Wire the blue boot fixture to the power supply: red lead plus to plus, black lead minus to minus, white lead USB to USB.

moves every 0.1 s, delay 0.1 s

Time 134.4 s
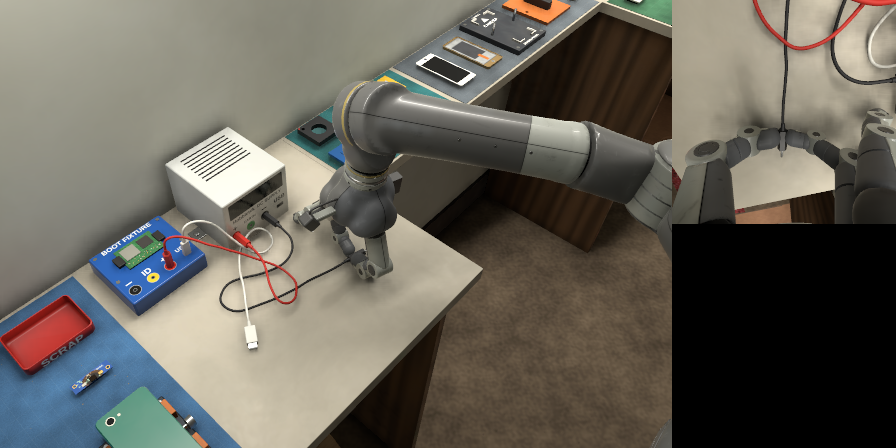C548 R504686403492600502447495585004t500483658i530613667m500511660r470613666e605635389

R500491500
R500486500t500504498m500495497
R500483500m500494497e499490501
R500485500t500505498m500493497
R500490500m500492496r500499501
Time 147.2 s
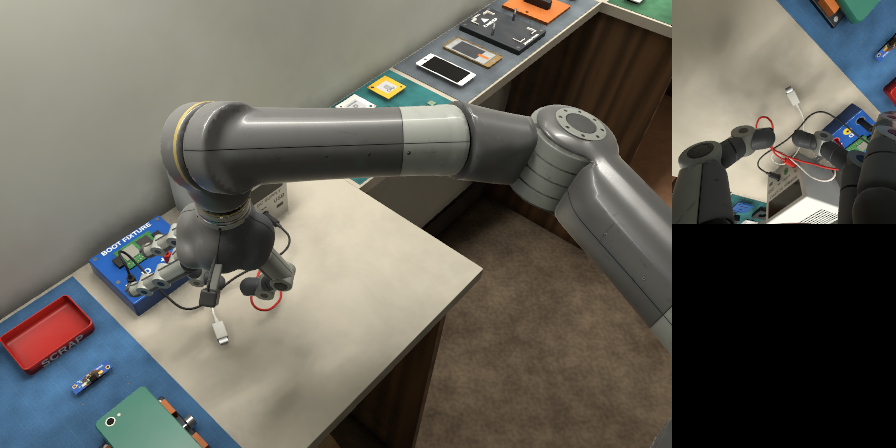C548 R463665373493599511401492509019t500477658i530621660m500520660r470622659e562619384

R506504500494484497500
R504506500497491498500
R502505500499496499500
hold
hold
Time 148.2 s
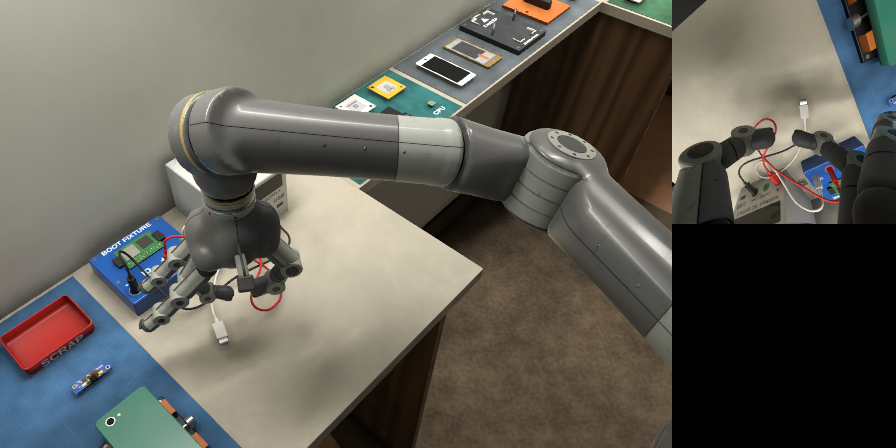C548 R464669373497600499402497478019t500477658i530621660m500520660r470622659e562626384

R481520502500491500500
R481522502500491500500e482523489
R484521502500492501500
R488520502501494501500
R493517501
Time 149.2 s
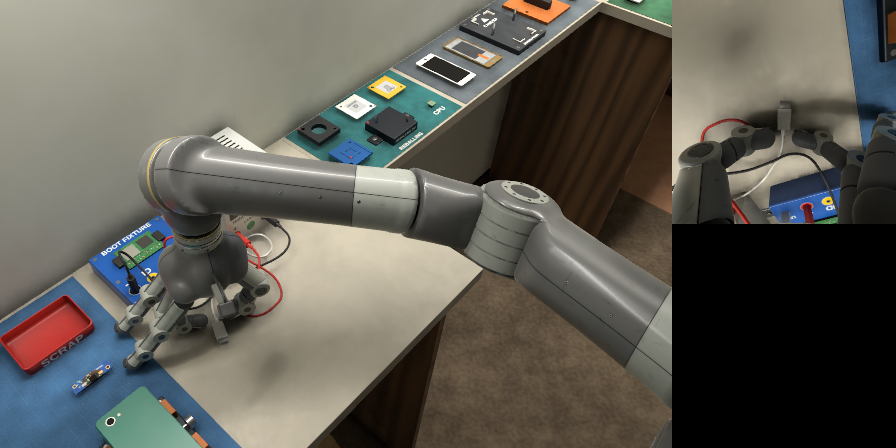C548 R454686375497600498408497461019t500477658i530621660m500520660r470622659e551640377

R500500500
Rt500505500i500503497m500495500r500502498
hold
Rm500495500
Rt500504500m500495500
Rt500503500m500495500
Rt500503500m500495500
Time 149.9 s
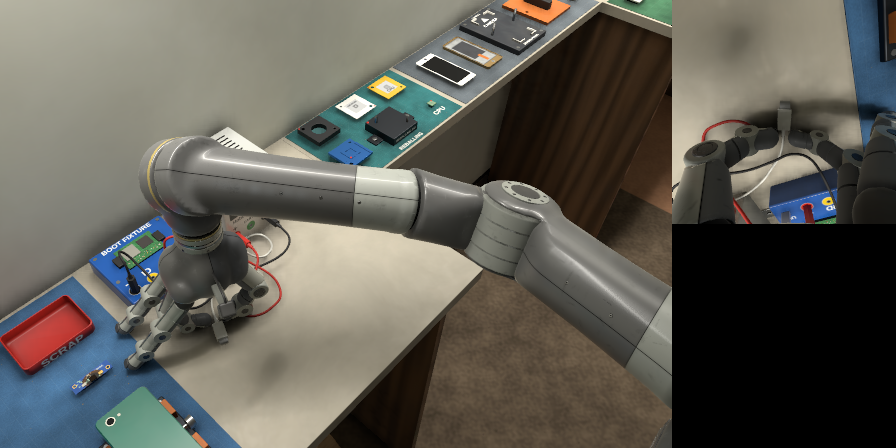C548 R454686375497600498408497461010t500482658i530620661m500515660r470621660e551640377

Rt500504500m500495500
Rt500504500m500495500
Rt500505500m500495500
Rt500505500m500495500
Rt500505500m500499500
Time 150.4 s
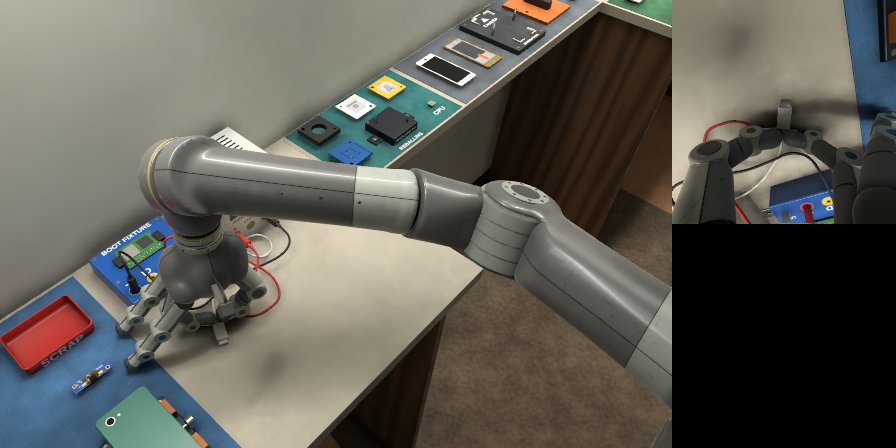C548 R454686375497600498408497461000t500486658i530620661m500508660r470621660e551640377

Rt500502499m500497498
Rt500503497i500502499m500493496r500500499
Rt500503497i500499501r500498502
Ri500497502r500497503
Ri500495504r500498502
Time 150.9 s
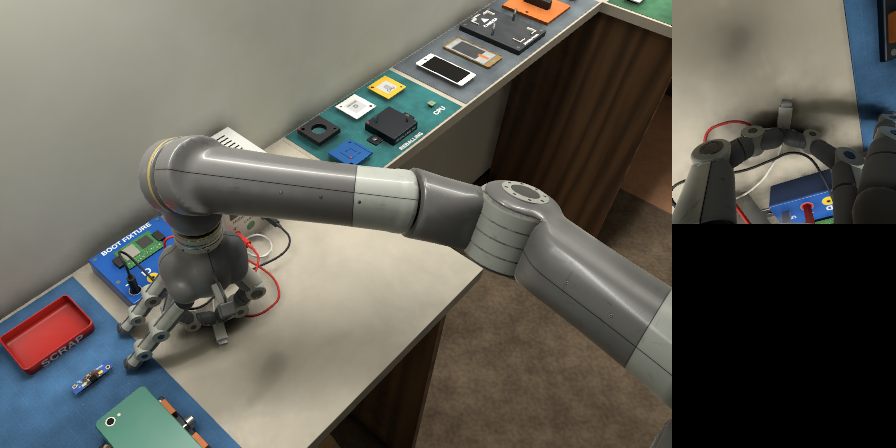C548 R454686375497600498408497461000t500487658i530621661m500507661r470619662e551640377

Ri500495504m500494497r500497502
Rt500503498i500494505m500495497
Ri500495503
Ri500497502m500494497r500499500
R500499500t500504497i500497502m500493496r500499500
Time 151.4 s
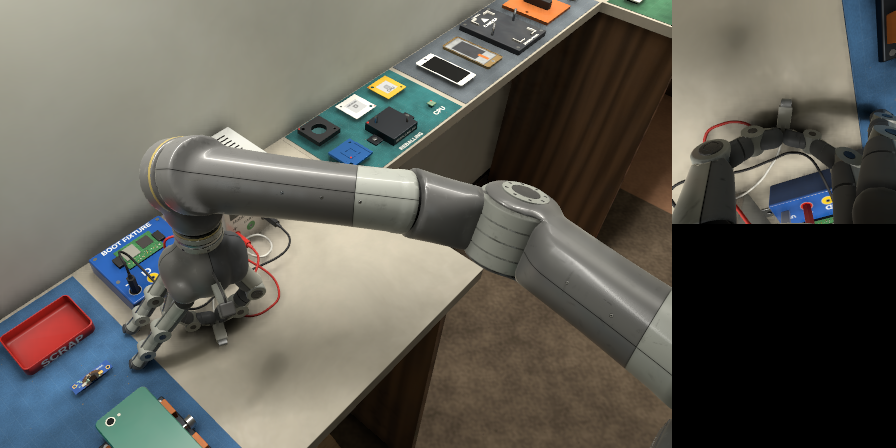C548 R453686375497600498408496461000t500487658i530614666m500507661r470612667e551640377

R500497500i500492505m500492496r500499501
R501494500t500505497m500491495r500499501
R500489500t500504498i500492505m500493497e498494500
R500483500t500503498i500493504m500494497e497491500
R500483500i500496502m500495497r500502498
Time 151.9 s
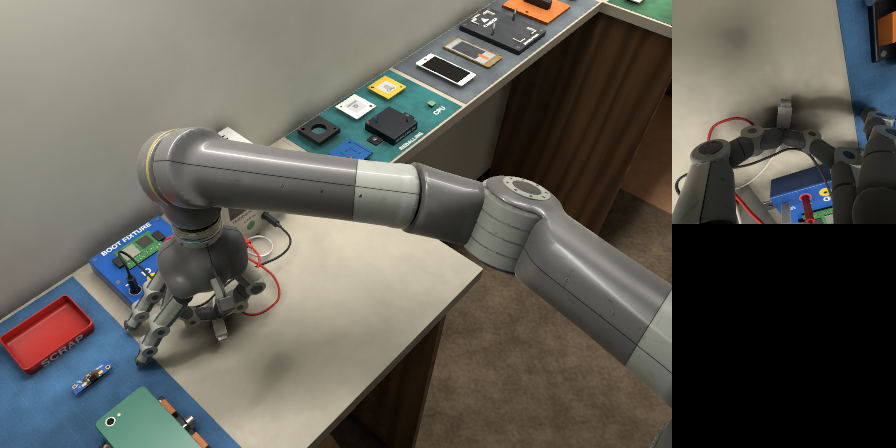C548 R454682374497600498408497461000t500487658i530606671m500507661r470609670e551639377

R500487500i500499500r500504497
R500493500i500502498
R500497500i500504498r500506496
hold
hold
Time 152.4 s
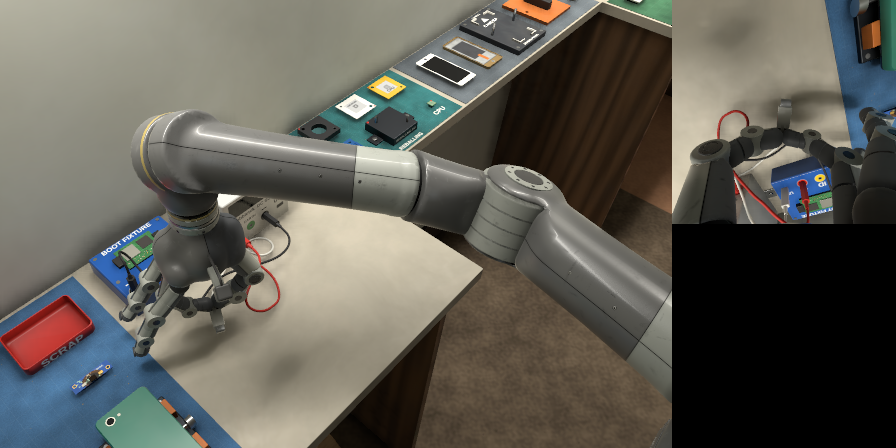C548 R454677375497600498408497461000t500487658i530604671m500507661r470610669e551635378

R504496500501504501500
R509491499502508503500
R516484500503515505500
R522480501503522507500r500501499e534488516
R527477502502528509500m500494497e539490516
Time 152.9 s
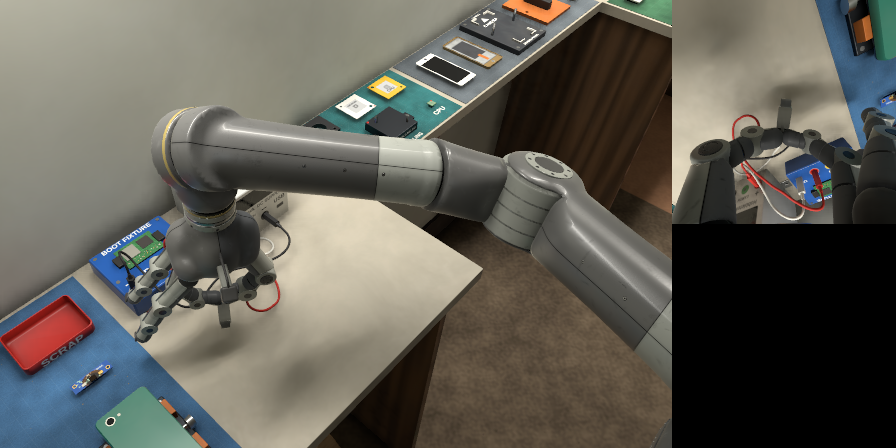C548 R458672375492600503403492478000t500487658i530607671m500507661r470614666e557632381

R529478504502531510500t500504498i500498501r500499500
R527480506501533511500i500496502m500493496r500499501
R525484507499533510500t500505497i500494503m500492495r500499501e537484509
R524487510497533510500i500494503e534488507
R523490512496533509500t500506497i500493503m500491495r500499500e532487505
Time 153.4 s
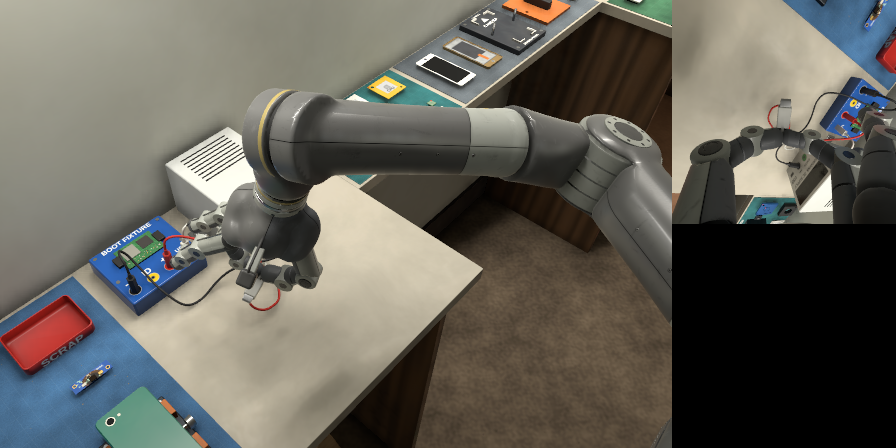C548 R473661378477596515411473537000t500487658i530602673m500507661r470609669e579625388

R521492513495534508500i500494503e528485503
R519493514494534507500r500499501e526484502
R518499516492533506500i500497501r500495503e521484500
R516501518491533504500r500494503e520485500
R514503519490533502500r500497502e513484499
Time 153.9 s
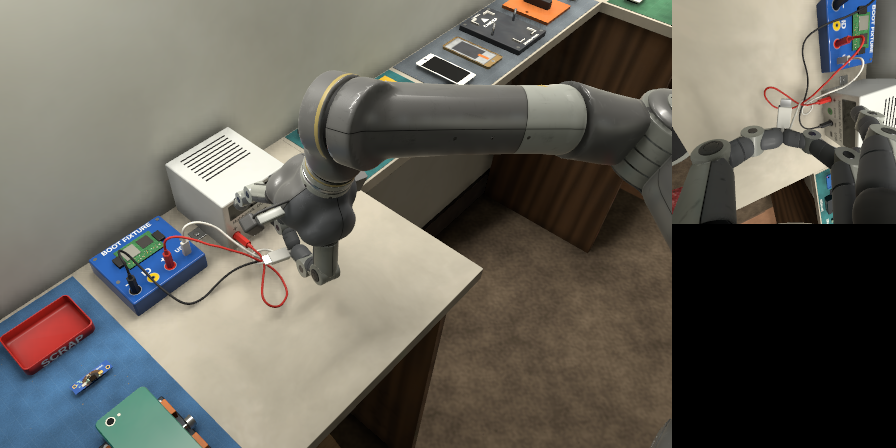C548 R484659386475595520456470585000t500487659i530595676m500507661r470606671e594617390

R513504520489533501500r500497501e509481498
R511508521489533499500r500496502e504482498
R509510522489533497500r500498501e498483498
R507513524488532495500r500497501e492485498
R506517526488532494500e486489498
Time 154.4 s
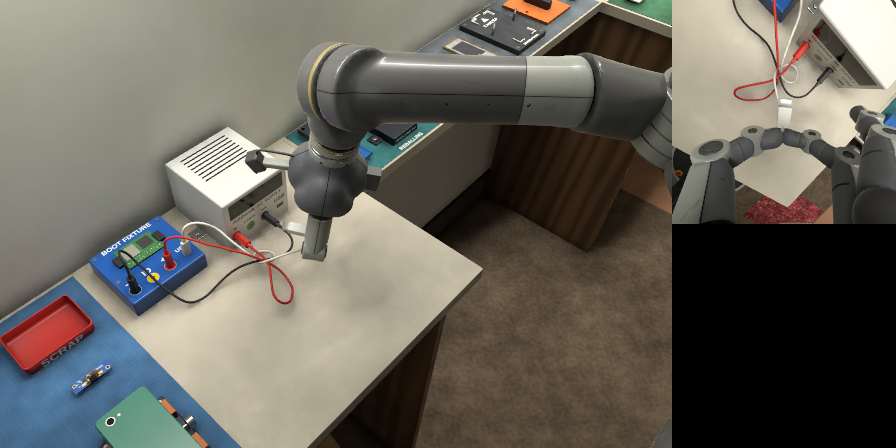C548 R490663397488598512517490598000t500487659i530594676m500507661r470601674e598607389

R503520526490530493500e481492498
R500521526491526493500r500496501e477496498
R496521522494520494500e475503499
R494519518496514495500e477508499
R493515512498507497500
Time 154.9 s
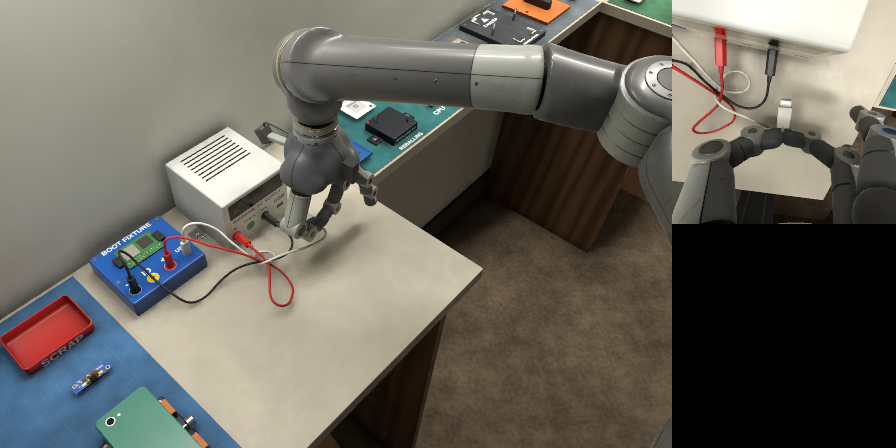C548 R491674410502600497561501579000t500487659i530594676m500507661r470595676e587605388

R494512509500502499500t500505497m500492495r500500501
R495507505t500504497m500493496
R497504503t500503498i500503499m500495497r500503499
Ri500507497r500506497
Ri500509496r500508496
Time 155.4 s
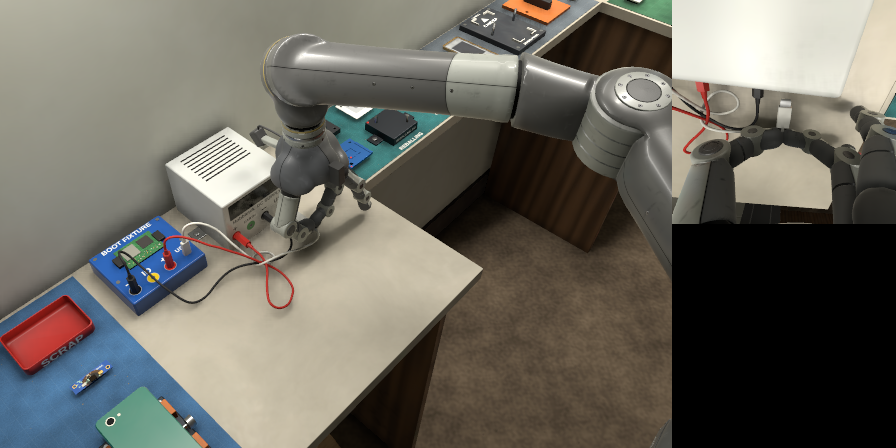C548 R488679414504600496564501577000t500487658i530596675m500507661r470596676e580608388

Ri500508496r500508496
hold
Ri500504498r500504497
hold
R499500501
